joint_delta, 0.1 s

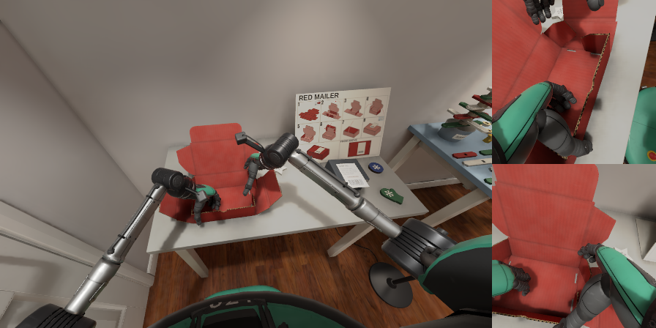R joints 26 31 -39 109 34 -78 66, 454 -64 118, -19 44 -88, 94 -17 -29, 96, tips 15 -25 116, 21 118 117, 3 120 118, -12 118 115, -28 113 96. L joints 15 19 -28 99 36 -82 -8, 395 76 28, -33 5 -94, -70 66 28, 68, tips 18 -1 124, 21 -87 125, 4 -83 124, -12 -83 121, -27 -85 109. Torso joints 332. Base. Head -8 46. Camera 97 -12 606, 66 -10 -75, -14 -99 1

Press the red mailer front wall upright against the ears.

R516483502482485488521500t500500499m501499501r500500500l499502498 L504496498474506494495499t498496501i500500500m500496501r499500501l500500500 B500500500
